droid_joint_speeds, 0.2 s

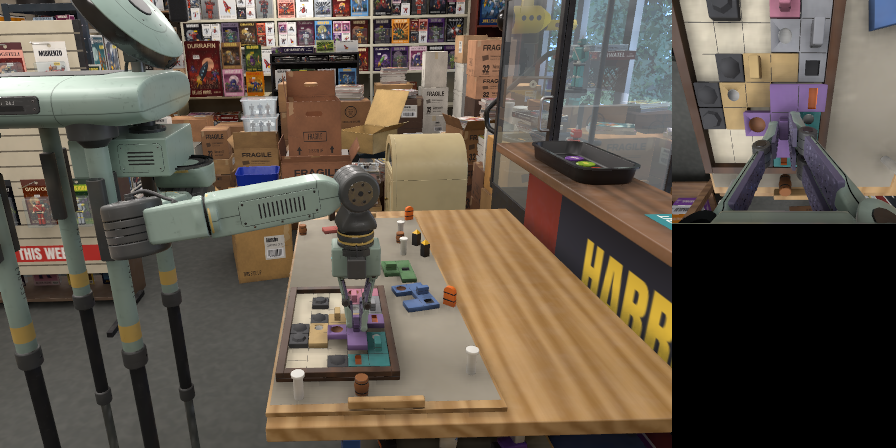R joints 93 101 -81 104 -77 96 -77, 599 -309 71, 0 0 -100, 100 -1 0, 11. Torso joints 618. Base. Camera 565 -1132 550, 0 94 -34, 100 -1 -2

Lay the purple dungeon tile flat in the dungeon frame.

[0.00, -0.01, -0.02, 0.02, -0.02, -0.02, 0.01, 1.00, 0.000, 0.000, 0.000, 0.00]
